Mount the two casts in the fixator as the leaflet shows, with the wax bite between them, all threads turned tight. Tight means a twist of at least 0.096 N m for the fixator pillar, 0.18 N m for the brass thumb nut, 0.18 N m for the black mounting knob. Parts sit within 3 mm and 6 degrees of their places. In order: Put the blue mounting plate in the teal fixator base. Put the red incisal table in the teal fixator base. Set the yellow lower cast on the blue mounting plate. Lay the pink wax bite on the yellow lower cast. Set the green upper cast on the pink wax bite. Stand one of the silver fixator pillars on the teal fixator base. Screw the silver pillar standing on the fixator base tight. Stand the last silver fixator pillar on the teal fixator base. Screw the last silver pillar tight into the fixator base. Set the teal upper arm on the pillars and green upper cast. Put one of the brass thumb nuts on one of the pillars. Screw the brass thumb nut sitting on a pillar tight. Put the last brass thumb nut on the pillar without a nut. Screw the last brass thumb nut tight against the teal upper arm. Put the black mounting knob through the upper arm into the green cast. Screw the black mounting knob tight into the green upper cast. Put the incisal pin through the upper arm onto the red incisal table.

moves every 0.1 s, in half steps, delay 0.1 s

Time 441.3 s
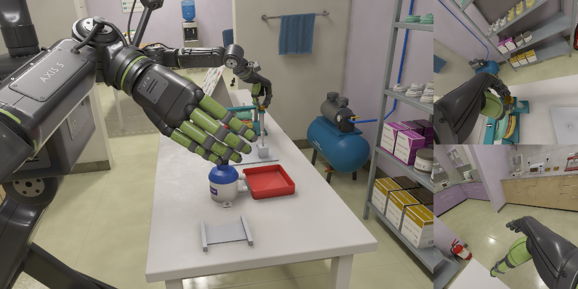C524 R497541361571564529538500408096t515488623i521606624m504606625r487607622l472604602e427538305 L530596544502600500416501446018t516472624i522438625m505439625r491460568l479461561e433546550

Li501511497
Lt498482496i499511498m501506498
Li498510498
Lt498501500i503499500m501497500
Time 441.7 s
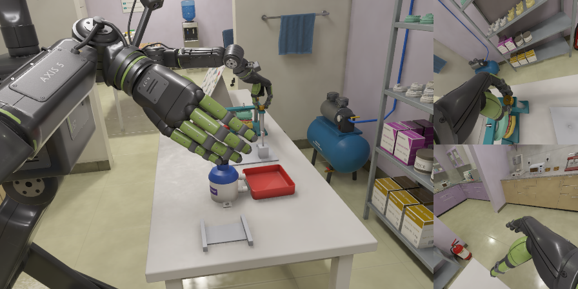C524 R497541361571564529538500408096t515488623i521606624m504606625r487607622l472604602e427538305 L530596544502600500416501446016t509471624i527443625m511437625r491460568l479461561e433546550

Lt498504500i505497500m501495499
Lt500505500i504496500m500495499
Lt504504500i499494500m496498500
Lt510503500i493493500m491502500
